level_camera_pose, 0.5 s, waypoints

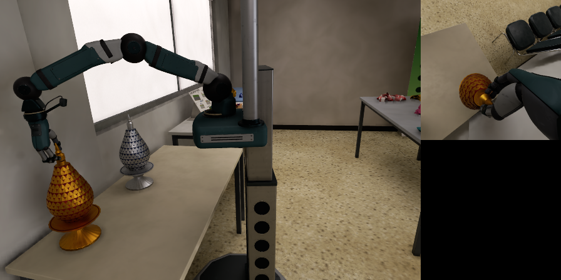R -569 304 880, 0 80 60, 1 60 -80, 25, tips 15 28 124, 24 67 125, 6 68 125. Base. Camera 677, -2 31 95, 100 6 0
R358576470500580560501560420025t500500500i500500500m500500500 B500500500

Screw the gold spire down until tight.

R356576471555580525428560467010t501510497i499493498m500493498
